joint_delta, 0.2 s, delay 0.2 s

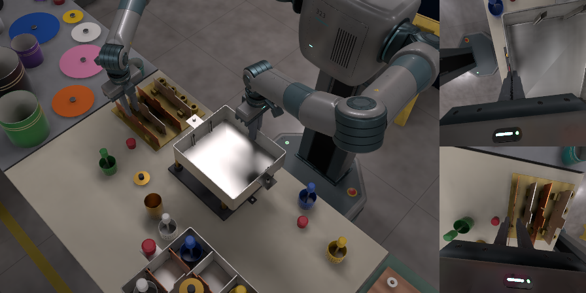R joints 86 57 -98 90 -90 83 -57, 609 -427 919, -7 0 -100, -100 0 7, 20. L joints 108 11 -110 120 -82 68 14, 434 -22 1000, -2 1 -100, 100 0 -2, 3. Torso joints 751. Base. Camera 1089 481 2111, -40 -40 -82, -71 70 1

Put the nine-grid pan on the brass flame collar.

R500499500501500500502500 L490417519471492497561497 B500500500
